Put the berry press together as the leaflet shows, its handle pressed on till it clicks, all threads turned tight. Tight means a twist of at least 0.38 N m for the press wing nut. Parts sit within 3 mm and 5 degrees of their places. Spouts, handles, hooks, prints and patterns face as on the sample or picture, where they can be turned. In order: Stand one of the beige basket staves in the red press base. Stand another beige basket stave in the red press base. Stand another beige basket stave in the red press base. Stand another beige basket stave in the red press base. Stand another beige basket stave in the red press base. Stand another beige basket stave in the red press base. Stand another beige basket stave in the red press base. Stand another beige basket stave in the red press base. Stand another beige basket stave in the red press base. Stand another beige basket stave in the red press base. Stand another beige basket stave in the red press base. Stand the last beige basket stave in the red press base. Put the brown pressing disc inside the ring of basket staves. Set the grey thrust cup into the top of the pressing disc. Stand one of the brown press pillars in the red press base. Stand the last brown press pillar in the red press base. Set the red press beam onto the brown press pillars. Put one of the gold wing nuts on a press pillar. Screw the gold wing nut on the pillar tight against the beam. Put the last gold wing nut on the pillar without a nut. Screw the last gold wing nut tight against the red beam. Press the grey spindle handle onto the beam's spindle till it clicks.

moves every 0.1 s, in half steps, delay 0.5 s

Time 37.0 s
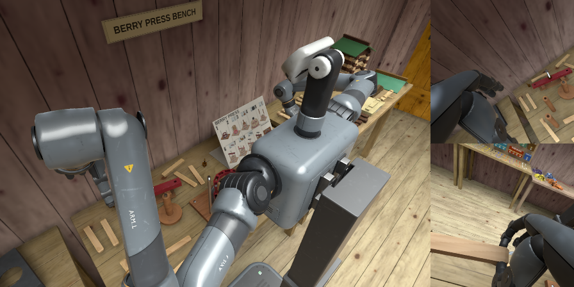C540 R608696512519597516552504415010t517527608i525563609m506545563r486543556e647618479 L440598339500600499566499425096t517513622i529394623m506393625r482393621e482626285

B442500499
B443500499
B449500500
B460500500
B474500500
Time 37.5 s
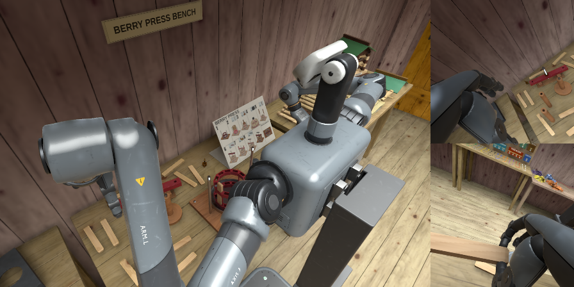C540 R618696501520597516552503415010t517527608i525563609m506545563r486543556e660618464 L450598328501600499566499425096t517513622i529394623m506393625r482393621e495626270

B488500500
hold
hold
hold
hold
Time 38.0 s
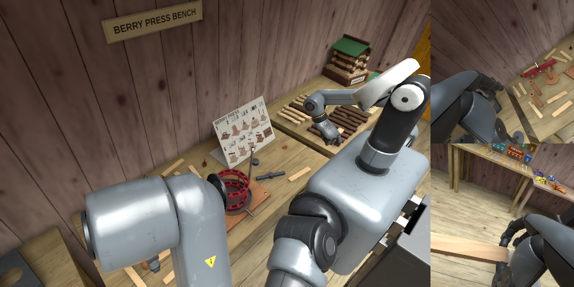C540 R637696479519597517552504415010t517527608i525563609m506545563r486543556e676618446 L469597306500600500566500425096t517513622i529394623m506393625r482393621e511626252

hold
hold
hold
Re498486502
Re493480505
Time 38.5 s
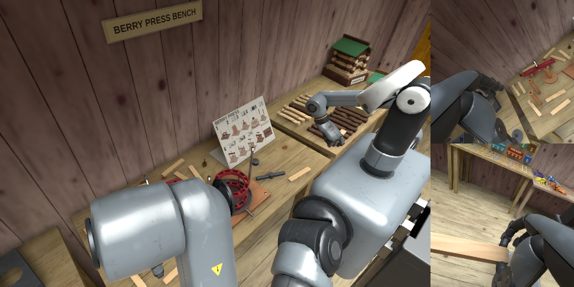C540 R637696479520597516552504415010t517527608i525563609m506545563r486543556e676618445 L468598307501600499566499425096t517513622i529394623m506393625r482393621e511626252

R490494498498506502500e495480503
R479482485494514509500e495484503
R467476474489524514500e500488500
R452476467486532517500
R436476463485538521500t502509497i499489493
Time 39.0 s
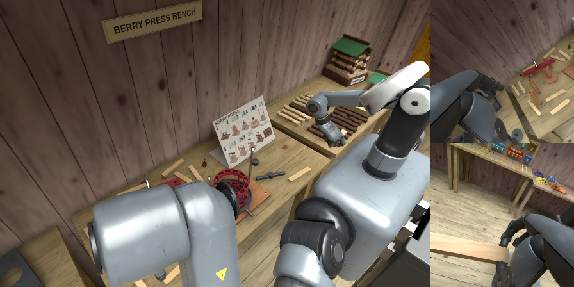C540 R638696479519597516552504415010t517527608i525563609m506545563r486543556e676616446 L469598306500600499566499425096t517513622i529394623m506393625r482393621e511626252

R424476463486544526500t503511496i499487492
R416476463487548532500t503513495i499485491
R412474462488550534500t503515494i499484490
R410474462490550535500t503517493i499482489
R407476465494550538500t503519492i498481487
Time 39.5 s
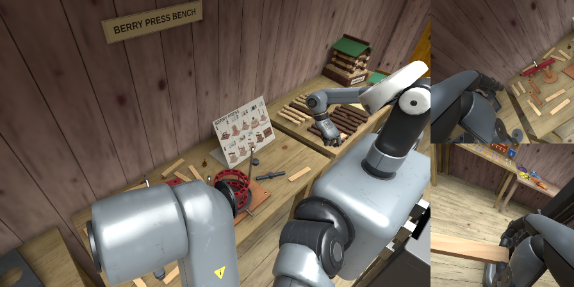C540 R628691472511599505533501406010t517527608i525563609m506545563r486543556e675614446 L469598305500600499566499425096t517513622i529394623m506393625r482393621e512626252

R404476471498550538500
R401476474502550537500
R397478475506550538500
R396482479508550539500
R397484483513552536500
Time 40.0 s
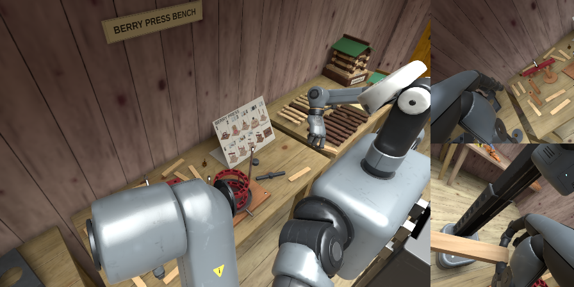C540 R604684462482598495489493401010t517527608i525563609m506545563r486543556e678608443 L469598306500600499566499425096t517513622i529394623m506393625r482393621e512626252

R396482489515552534500
R411484495516544530500
R437492496512532519500
R456500496510522510500
R462500498510518508500
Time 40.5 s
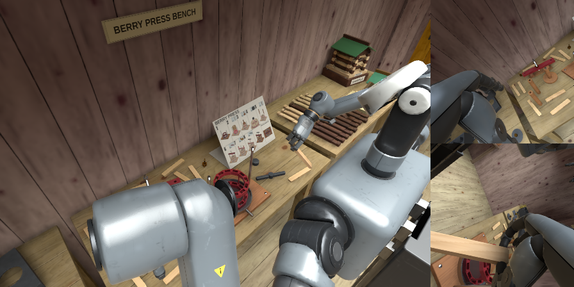C540 R576678456452587514448485416010t517527608i525563609m506545563r486543556e675592439 L469598306500600499566499425096t517513622i529394623m506393625r482393621e512626252

R467498503510520510500e534640493
R463494502510520510500e520660486
R454496504512524511500e492680480
R440494503515530514500e461686475
R430494503517534516500e431678468
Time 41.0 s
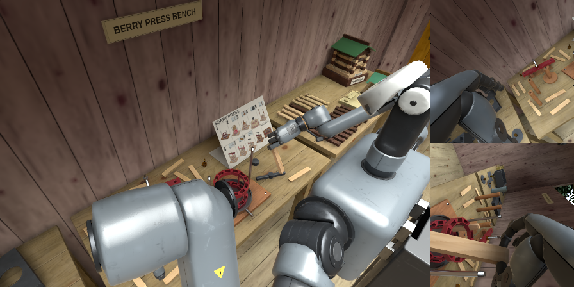C540 R557675455446574539426481435010t517527608i525563609m506545563r486543556e680608441 L469598306500600499566499425096t517513622i529394623m506393625r482393621e512626252

R421496507521538515500
R412498509523540515500
R414500510526540514500
R422504511525536510500
R427512515521530507500
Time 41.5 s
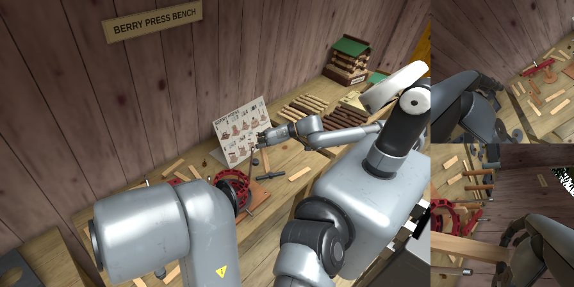C540 R544673457450563559415479451010t517527608i525563609m506545563r486543556e674654436 L470597306500600499566499425096t517513622i529394623m506393625r482393621e512626252

R432520520517524506500
R451536516512514503500
R476554507
R495556503
R502544500t503514495i499485491r500500499
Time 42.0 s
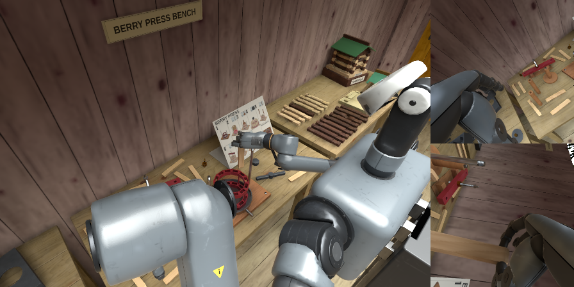C540 R522673462470543585405476478010t517527608i525563609m506545563r486543556e641684421 L469598305500600499566499425096t517513622i529394623m506393625r482393621e512626252

R502526500t502509497i499488494m500501499
Rt502508497i499490494m500501500
hold
Rm500500501
hold
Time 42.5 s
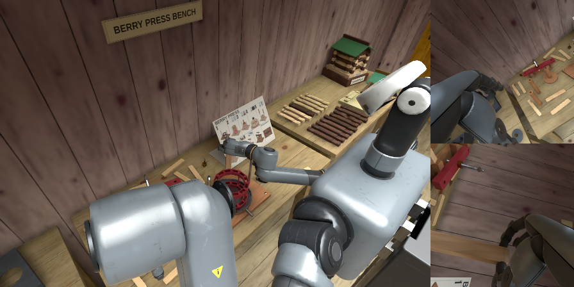C540 R514684465477537590404476486010t517527608i525563609m506545563r486543556e634688415 L469598306500600499566499425096t517513622i529394623m506393625r482393621e512626252

hold
hold
R502498500
hold
hold
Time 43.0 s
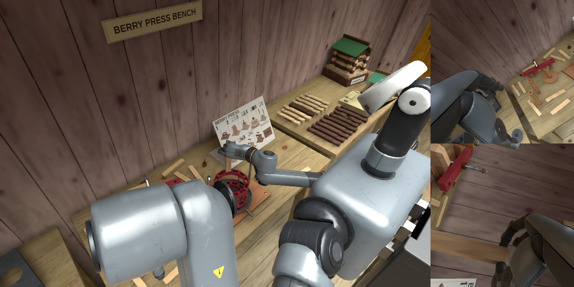C540 R514686465477537590404476485010t517527608i525563609m506546563r486543556e634688415 L469598306500600499566499425096t517513622i529394623m506393625r482393621e512626252

hold
R499500504
R498502508
R496504507
R496506507
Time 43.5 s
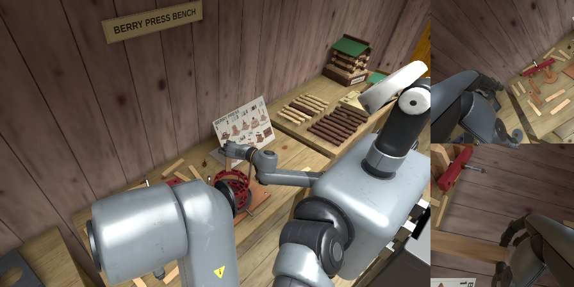C540 R514686465477537590404476485010t517527608i525563609m506546563r486543556e635688415 L469598306500600499566499425096t517513622i529394623m506393625r482393621e512626252

R499508506
R500510502
R500510498
R500510498
R500508500
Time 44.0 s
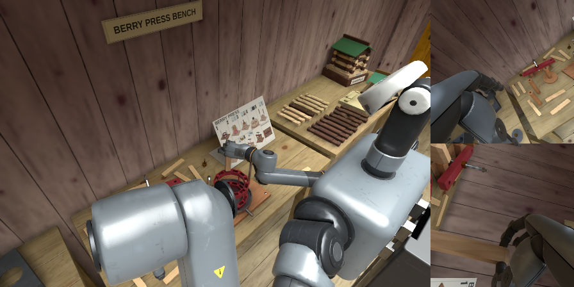C540 R513687466477537590404476485010t517527608i525563609m506546563r486543556e634688416 L469598306500600499566499425096t517513622i529394623m506393625r482393621e512626252

hold
hold
hold
hold
R499510496502500500500
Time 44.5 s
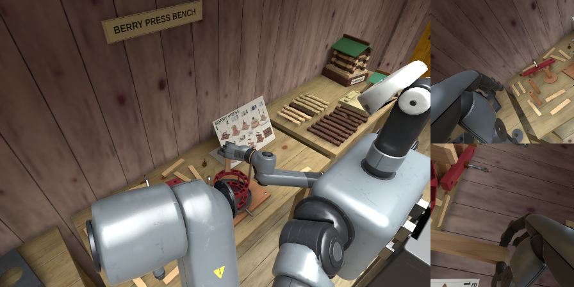C540 R513689466477537590404476485010t517527608i525563609m506546563r486543556e634688415 L469598306500600499566499425096t517513622i529394623m506393625r482393621e512626252

R497524493506498499500
R499540494
R500550498
R500556500
R500556500
R500552500
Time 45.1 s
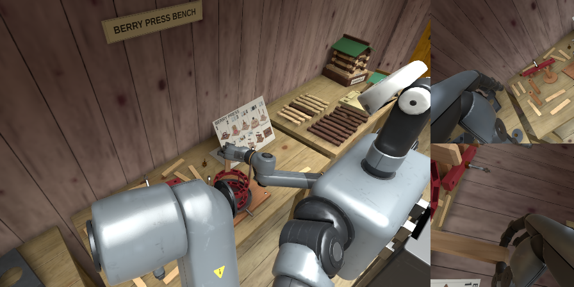C540 R513692466477535591404476484010t517527608i525563609m506546563r486543556e634688414 L469598306500600499566499425096t517513622i529394623m506393625r482393621e512626252

R500546500
R500532500
R500520500
R500510500
hold
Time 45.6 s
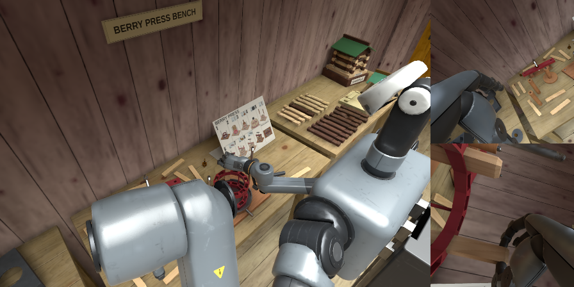C540 R513706466477534591404477484010t517527608i525563609m506546563r486543556e634689411 L469598306500600499566499425096t517513622i529394623m506393625r482393621e512626252

hold
R500506500
R500514500
R500518500
R500516500t501506499i499492496r500500501
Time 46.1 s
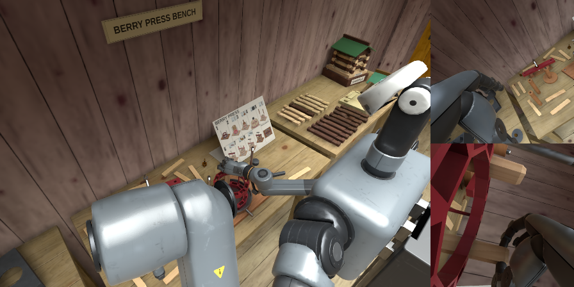C540 R513711466477534591404477484010t517527608i525563609m506546563r486543556e634689411 L469598306500600499566499425096t517513622i529394623m506393625r482393621e512626252

R502510500t500502500i500497499r500500501
Rt500499500i500501500r500500499
Rr500500499
Rt500498500i500502500
Rt500497500i500502500
Rt500496500i500503500
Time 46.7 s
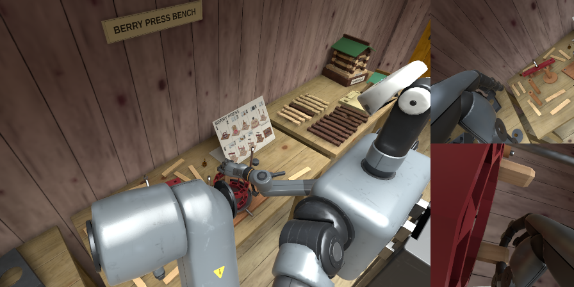C540 R513715466477534591404477484011t517527608i525563609m506546563r486543556e633689412 L469598306500600499566499425096t517513622i529394623m506393625r482393621e512626252

Rt500498499i500504499m500499502r500499502
Rt500501499m500499505r500497506
Ri500501500m500500506r500498507
Rm500500506r500499507
Rm500500505r500500505
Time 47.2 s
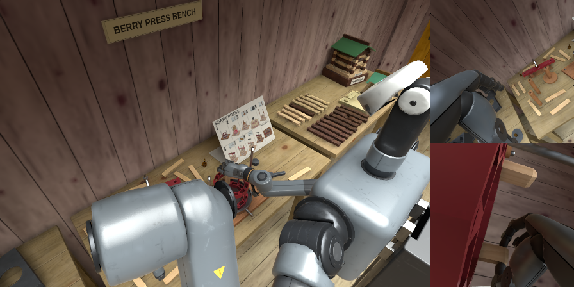C540 R513715466477534591404477484015t517524608i526566610m506546563r486543555e633689412 L469598306500600499566499425096t517513622i529394623m506393625r482393621e512626252

Rm500499505r500500504
hold
hold
hold
hold
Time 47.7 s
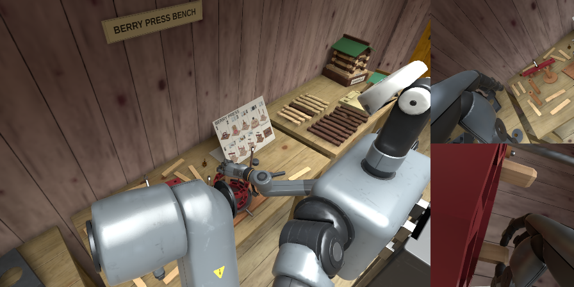C540 R513715466477534591404477484016t517524607i526569609m506545571r487541564e633689412 L469598306500600499566499425096t517513622i529394623m506393625r482393621e512626252

R498500500
hold
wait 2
R500476500
R500448500t500497501i500503500
R500414500t500496501i500504500e504502491
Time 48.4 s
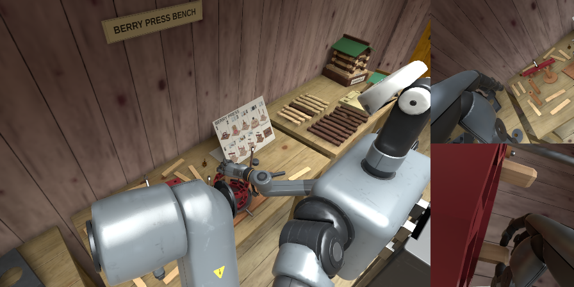C540 R512715466477534591404477484016t517524607i526569609m506544575r487541567e633689412 L469598306500600499566499425096t517513622i529394623m506393625r482393621e512626252

R502390500t500496500e501498506
R503376503498502498500e497492522
R511382505497506497500e495490530
R546422514486514497500e513492517
R584464527476522497500e537498500
